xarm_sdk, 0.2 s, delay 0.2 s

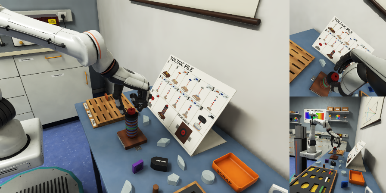R 553 -253 163, 1 0 -100, 100 5 1, 43, tips 22 33 177, 34 97 178, 9 97 178, -14 57 94, -30 55 84. Camera 326 -806 576, 39 76 -52, 90 -45 2
arm.set_servo_cartesian([553.4, -252.7, 163.3, 179.4, 0.3, 92.8])
arm.set_gripper_position(267)
arm.move_thumb(21.8, 32.7, 177.2)
arm.move_index(33.5, 96.5, 177.5)
arm.move_middle(9.0, 97.2, 177.8)
arm.move_ring(-14.3, 57.2, 93.7)
arm.move_little(-30.4, 55.5, 84.3)

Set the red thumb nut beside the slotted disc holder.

arm.set_servo_cartesian([551.7, -253.1, 163.5, 179.7, 0.4, 92.8])
arm.set_gripper_position(211)
arm.move_thumb(21.0, 41.0, 177.0)
arm.move_index(33.5, 93.5, 178.5)
arm.move_middle(9.0, 93.2, 177.8)
arm.move_ring(-14.4, 57.1, 93.8)
arm.move_little(-30.0, 55.5, 84.5)
